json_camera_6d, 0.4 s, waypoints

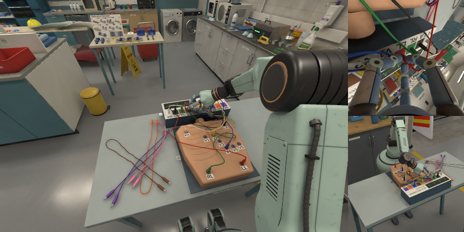R 89 -53 716, -70 31 64, -65 -65 -39, 10, tips 0 -18 147, 10 2 145, -10 2 146. Base. Head -13 46. Camera 587, 0 -70 -72
{"arm": {"position": [0.089, -0.053, 0.716], "rotation": [-0.298, 0.691, -0.658, -0.646, -0.654, -0.394], "gripper": 0.010, "thumb": [0.000, -0.018, 0.147], "index": [0.010, 0.002, 0.145], "middle": [-0.010, 0.002, 0.146]}, "base": [0.000, 0.000, 0.000], "head": [-0.225, 0.799]}

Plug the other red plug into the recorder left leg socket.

{"arm": {"position": [0.087, -0.052, 0.718], "rotation": [-0.298, 0.690, -0.659, -0.684, -0.636, -0.357], "gripper": 0.031, "thumb": [0.000, -0.020, 0.147], "index": [0.021, 0.014, 0.147], "middle": [-0.021, 0.015, 0.147]}, "base": [0.000, 0.000, 0.000], "head": [-0.223, 0.799]}
